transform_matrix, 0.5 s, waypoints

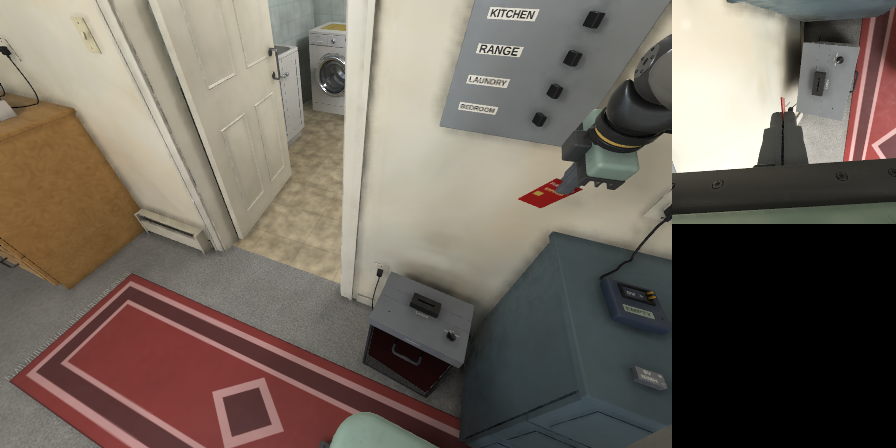R 535 -24 1128, 34 -2 -94, -94 -10 -33, 0. Base. Head 25 45. Camera 6 184 1423, 64 30 -71, 42 -91 0
matrix: 0.089 -0.937 0.338 0.535 -0.995 -0.101 -0.017 -0.024 0.050 -0.335 -0.941 1.128; gripper: 0.000
base: 0.000 0.000 0.000
head: 0.436 0.787

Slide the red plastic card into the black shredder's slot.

matrix: 0.089 -0.937 0.338 0.535 -0.995 -0.101 -0.017 -0.025 0.050 -0.335 -0.941 1.128
base: -0.003 0.047 -0.001
